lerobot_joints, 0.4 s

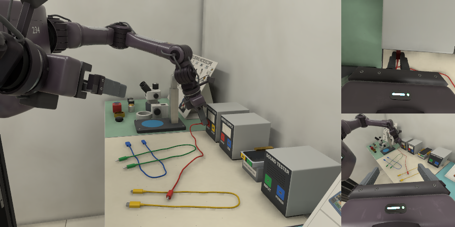R joints -30 73 54 118 -66 53 -120, 394 -258 338, 20 92 -34, 97 -24 -7, 110. L joints 87 64 -99 88 -61 -16 -49, 577 405 61, 37 13 -92, 33 -94 0, 11. Torso joints 676. Base. Camera 590 -699 433, -13 95 -30, 99 13 0
{"right_j1.pos": -29.5, "right_j2.pos": 73.3, "right_j3.pos": 53.6, "right_j4.pos": 117.8, "right_j5.pos": -65.7, "right_j6.pos": 53.3, "right_j7.pos": -120.2, "right_grip.pos": 100, "left_j1.pos": 86.8, "left_j2.pos": 64.2, "left_j3.pos": -99.2, "left_j4.pos": 88.3, "left_j5.pos": -60.5, "left_j6.pos": -16.4, "left_j7.pos": -49.2, "left_grip.pos": 10, "t1.pos": 675.8, "forward.pos": 0.0, "left.pos": 0.0, "turn_left.pos": 0.0}

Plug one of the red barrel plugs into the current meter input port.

{"right_j1.pos": -29.5, "right_j2.pos": 73.6, "right_j3.pos": 53.2, "right_j4.pos": 117.6, "right_j5.pos": -65.3, "right_j6.pos": 53.3, "right_j7.pos": -120.0, "right_grip.pos": 100, "left_j1.pos": 86.5, "left_j2.pos": 64.3, "left_j3.pos": -99.1, "left_j4.pos": 88.2, "left_j5.pos": -59.3, "left_j6.pos": -17.3, "left_j7.pos": -49.3, "left_grip.pos": 0, "t1.pos": 675.7, "forward.pos": 0.0, "left.pos": 0.0, "turn_left.pos": 0.0}
